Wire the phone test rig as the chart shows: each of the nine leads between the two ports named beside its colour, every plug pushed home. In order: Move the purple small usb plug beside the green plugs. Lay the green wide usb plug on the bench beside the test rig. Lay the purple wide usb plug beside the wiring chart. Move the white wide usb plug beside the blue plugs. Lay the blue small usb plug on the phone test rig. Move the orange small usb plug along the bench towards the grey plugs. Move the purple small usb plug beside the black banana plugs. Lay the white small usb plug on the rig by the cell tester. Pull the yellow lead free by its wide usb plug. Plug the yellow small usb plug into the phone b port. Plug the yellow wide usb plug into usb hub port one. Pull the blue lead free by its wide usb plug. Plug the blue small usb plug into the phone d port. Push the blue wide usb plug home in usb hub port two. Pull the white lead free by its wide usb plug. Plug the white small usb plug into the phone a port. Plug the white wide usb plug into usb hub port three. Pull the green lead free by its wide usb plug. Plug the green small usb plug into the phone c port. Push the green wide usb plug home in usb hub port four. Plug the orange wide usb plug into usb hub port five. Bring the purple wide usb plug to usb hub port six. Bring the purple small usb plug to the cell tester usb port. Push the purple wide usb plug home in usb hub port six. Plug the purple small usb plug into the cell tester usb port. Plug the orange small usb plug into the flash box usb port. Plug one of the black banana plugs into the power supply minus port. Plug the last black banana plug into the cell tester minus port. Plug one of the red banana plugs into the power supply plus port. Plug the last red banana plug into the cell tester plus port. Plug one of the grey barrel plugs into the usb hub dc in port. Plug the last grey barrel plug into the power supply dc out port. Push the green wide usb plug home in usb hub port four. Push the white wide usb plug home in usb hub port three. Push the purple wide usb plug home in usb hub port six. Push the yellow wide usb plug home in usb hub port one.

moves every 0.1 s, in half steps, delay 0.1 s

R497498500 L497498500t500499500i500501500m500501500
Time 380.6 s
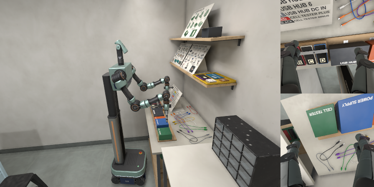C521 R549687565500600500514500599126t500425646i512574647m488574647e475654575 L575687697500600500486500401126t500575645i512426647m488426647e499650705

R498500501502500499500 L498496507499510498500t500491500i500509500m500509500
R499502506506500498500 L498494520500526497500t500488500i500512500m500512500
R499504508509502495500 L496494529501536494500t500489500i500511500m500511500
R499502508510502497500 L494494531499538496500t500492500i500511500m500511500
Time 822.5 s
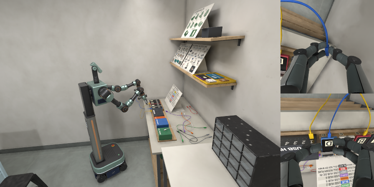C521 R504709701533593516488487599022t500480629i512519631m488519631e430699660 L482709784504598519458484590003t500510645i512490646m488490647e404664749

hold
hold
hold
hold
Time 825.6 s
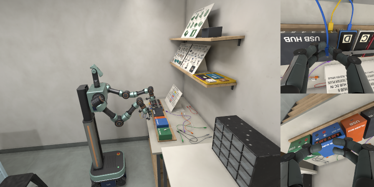C521 R511706598543590503528484595022t500480629i512519631m488519631e425704591 L526709684511598516497484599003t500510645i512490646m488490647e441665682

hold
hold
hold
hold
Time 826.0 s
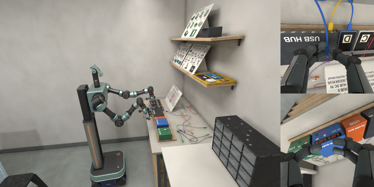C521 R511706598542590503528484595022t500480629i512519631m488519631e425704590 L527709684511598517497484599003t500510645i512490646m488490647e441664682

hold
hold
hold
hold
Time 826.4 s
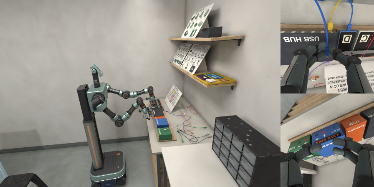C521 R511706598542590502528484595022t500480629i512519631m488519631e425704590 L526709684511598516497484599003t500510645i512490646m488490647e441664682

hold
hold
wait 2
R499488511506498498500 L479498538513496503500
R499480524512496495500 L463500575526490507500
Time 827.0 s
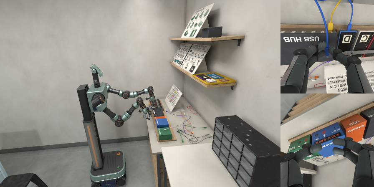C521 R511706598543590503528484595022t500480629i512519631m488519631e425704590 L526709684511598517497483599003t500510645i512490646m488490647e441664682

R499474530515494496500 L453500594532488507500
R497474531515492496500 L453496594534488506500t500485493i500511495m500513495
R499472530515492496500 L450496593535486505500t500483492i500513495m500514494
R497472528515494496500 L449494589535486505500t500481490i500514493m500516493
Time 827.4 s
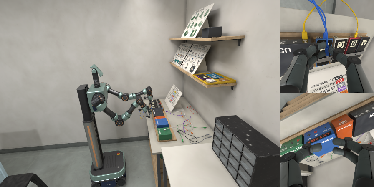C521 R511701604545588514522474594022t500480629i512519631m488519631e426703590 L517709704504592539490461592003t500510645i512490646m488490647e438673684

R496472529515494496500 L448492585534488503500
R495472528515492496500 L447492586535490502500
R493472529515492496500 L445494587535490502500i500514494
R492470528515492496500 L442494587537492501500
